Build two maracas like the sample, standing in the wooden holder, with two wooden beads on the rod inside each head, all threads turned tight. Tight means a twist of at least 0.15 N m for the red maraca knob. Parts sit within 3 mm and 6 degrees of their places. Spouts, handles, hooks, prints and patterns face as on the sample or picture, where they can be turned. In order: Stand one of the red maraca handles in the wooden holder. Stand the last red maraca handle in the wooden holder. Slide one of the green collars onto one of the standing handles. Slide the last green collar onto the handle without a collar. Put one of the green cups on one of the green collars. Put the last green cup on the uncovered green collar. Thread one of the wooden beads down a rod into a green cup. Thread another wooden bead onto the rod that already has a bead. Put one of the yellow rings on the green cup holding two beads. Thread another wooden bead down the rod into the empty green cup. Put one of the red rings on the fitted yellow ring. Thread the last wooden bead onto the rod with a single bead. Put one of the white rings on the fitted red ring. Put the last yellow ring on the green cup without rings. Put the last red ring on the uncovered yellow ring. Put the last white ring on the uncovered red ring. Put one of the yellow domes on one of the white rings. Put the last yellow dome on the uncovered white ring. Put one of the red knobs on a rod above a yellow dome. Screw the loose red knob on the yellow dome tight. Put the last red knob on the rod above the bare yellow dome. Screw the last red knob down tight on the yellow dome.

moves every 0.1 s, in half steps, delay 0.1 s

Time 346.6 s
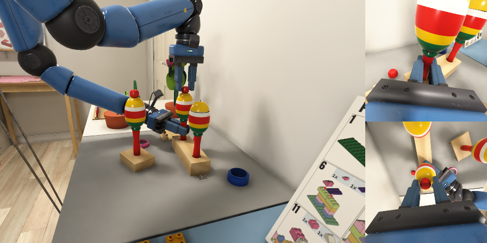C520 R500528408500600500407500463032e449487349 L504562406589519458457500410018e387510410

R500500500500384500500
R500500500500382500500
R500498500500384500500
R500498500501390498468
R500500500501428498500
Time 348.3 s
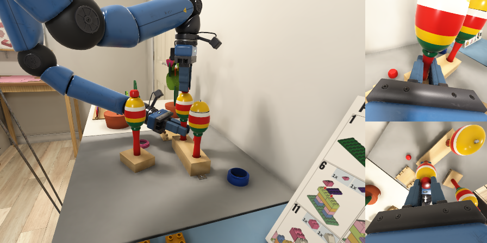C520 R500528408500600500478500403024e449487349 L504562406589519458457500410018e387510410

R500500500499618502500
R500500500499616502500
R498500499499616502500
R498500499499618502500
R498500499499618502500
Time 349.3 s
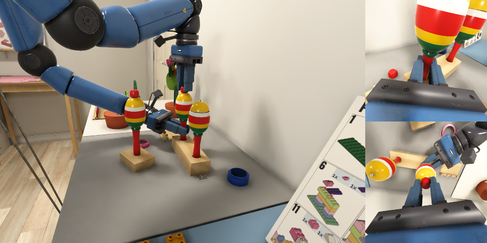C520 R500528408500600501447500585023e448487349 L504562406589518458457501410018e387510410

R498498499498618499500
R498498499497618501500
R498500499499618502500
R498498499500618500500
R500498500500618500500
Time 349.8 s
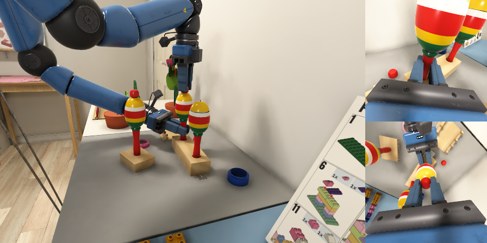C520 R500528408500600500553500585023e449487350 L504562406589518458457500410018e387510410

R500498500500618500500
R500498500500610500510 L500500500499498502540
R500498500500568500509 L500500500500498500540
R498500499500526500500 L500500500500498500540
L500500500500498500540
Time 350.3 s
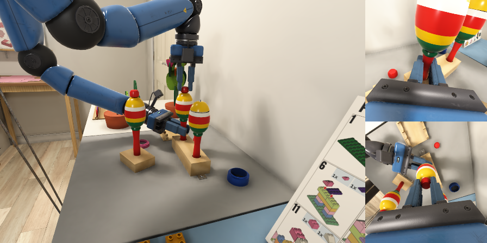C520 R500528408500600500600500506028e449487350 L504562406589518457457500410018e387510410

R500500500 L500500500500498500540
L500500500500500500536
hold
hold
hold
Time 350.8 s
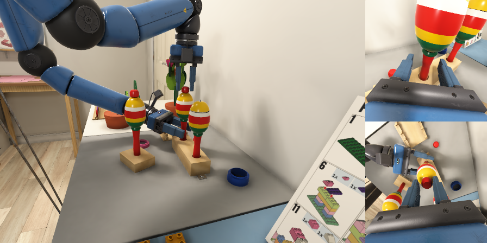C520 R500528408500600500600500503032e449487350 L504563406589518458457500410058e387510410

hold
hold
hold
R500498500500492500500
R500498500500450500500
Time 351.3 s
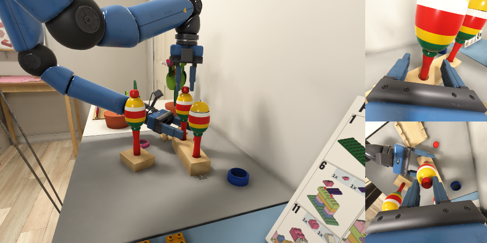C520 R500528408500600500600500503032e449487350 L504563406589518458457500410072e387510410

R498500499500406500500
R498500499500388500500
R500500500500384500500 L500496500
R500500500500384500500 L500482500
R500500500500384500500 L500468500
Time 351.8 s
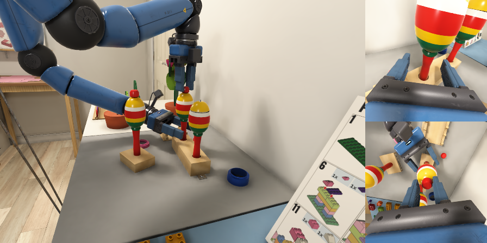C520 R500528408500600500566500575032e448487349 L504562406589518458457500410072e387510410

R500498500500384500500 L500458500
R498498499500384500500 L498454499
R498500499500382500500 L498452499
R500500500500384500500 L500452500500500500500
R500500500500384500500 L500456500
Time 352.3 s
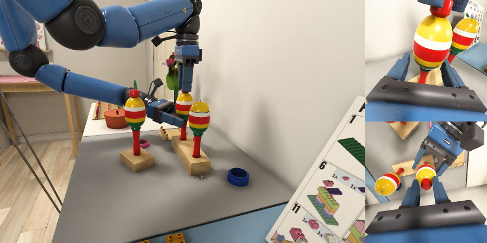C520 R500528408500600500462500592032e448487349 L504551406589519458457500410072e381510408

R500500500500384500500 L500464500500500500473
R500500500500384500500 L501480498
R500498500500384500500 L500494500
R500498500500382500500 L500498500
R500500500500384500500
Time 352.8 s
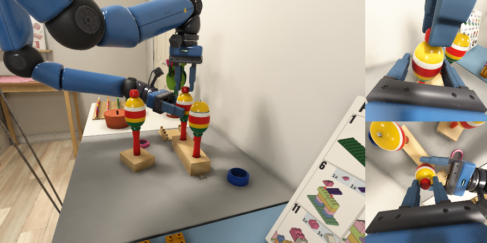C520 R500528408500600500400500507032e449487349 L504544406589519458457500410070e379510408

R498500499500384500500
R498498499500384500500
R497500501500384500500
R499500502500382500500
R500500500500382500500
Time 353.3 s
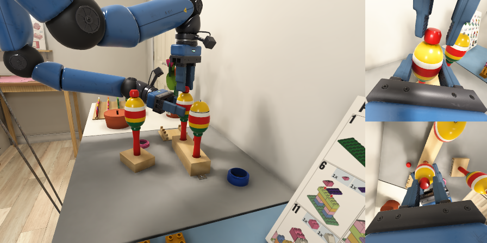C520 R500528408499600500449500414032e449487350 L504544406589519458457500410058e379510408

R500498500501392498468
R500498500501430498500
R501500498500472500500
R501500498500492500500
hold
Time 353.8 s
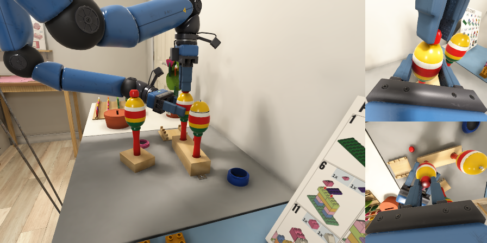C520 R500528408500600500524500403023e449487350 L504544406589519458457500410058e379510408

hold
hold
hold
R500500500500550500506
R500500500500600500500
R498500499500616500500
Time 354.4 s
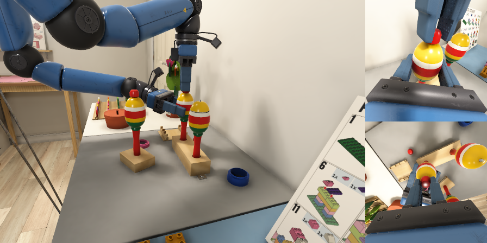C520 R500528408500600500499500400022e449487350 L504544406589519458457501410058e379510408

R499500497500618500500
R499500497499618502500
R499500497499618502500
R497500498499620502500
R497500498499620502500
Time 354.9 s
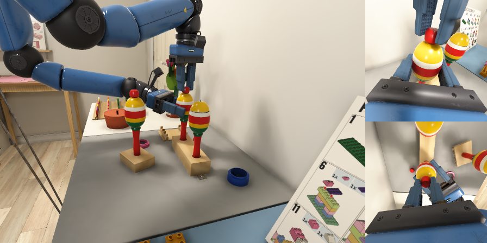C520 R501528408500600501410500457023e449487350 L504544406589519458456501410058e379510408

R497500498499618502500
R496500495499618502500
R495500497499618502500
R495500497499618502500
R494500498499620502500
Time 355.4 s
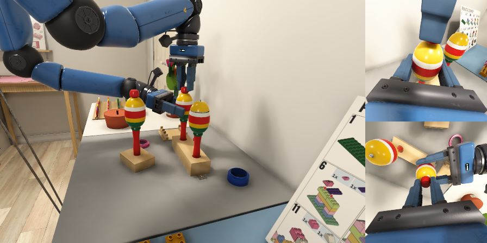C520 R501528408501600501422500563023e449487349 L504544406589518457456502410058e379510408

R494500498499618502500
R494500498501618503500
R494500498501618503500
R494500498501620503500
R496500499501614503500
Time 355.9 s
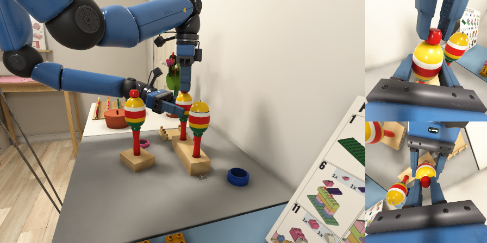C520 R501528408501600500522500597024e448487350 L504544406589518457457501410058e379510408

R498500499500594500506
R499500497500574500500
R498500499500564500500
R499500497499560502506
R499500497499560502500
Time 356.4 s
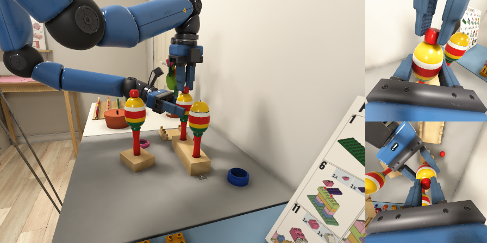C520 R500528408501600500584499554024e448487350 L504544406588519457456501410058e379510408

R499500497499560502500
R497500498500560500500
R496500499500556500500
R496500499499536502500
hold
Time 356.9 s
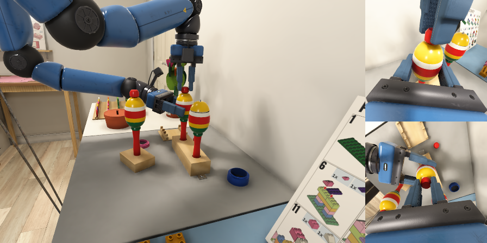C520 R500528408500600500600500505024e449487349 L504544406589519458457501410058e379510408

R498500499
hold
hold
hold
R497500501500512500500
R497500501500524500500
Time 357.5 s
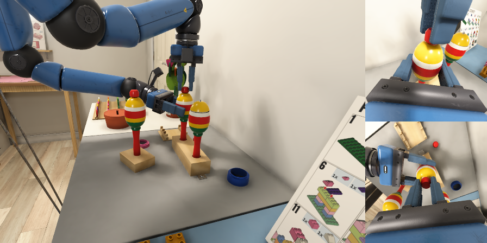C520 R501528408500600500600500501023e449487350 L504544406589519458457501410058e379510408

R498500499500528500500
R497500498499526502506
R498500499499518502500
R497500501
hold
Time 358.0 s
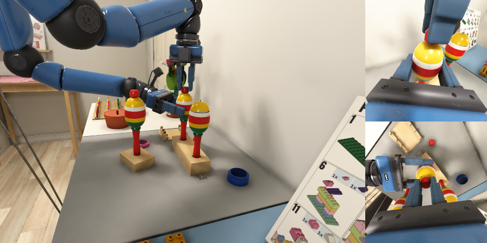C520 R500528408500600500598500481023e449487350 L504544406588519457456501410058e379510408

hold
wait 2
R498500499500516500500
R498500499500530500500
R498500499500536500500
R497500501500534500500
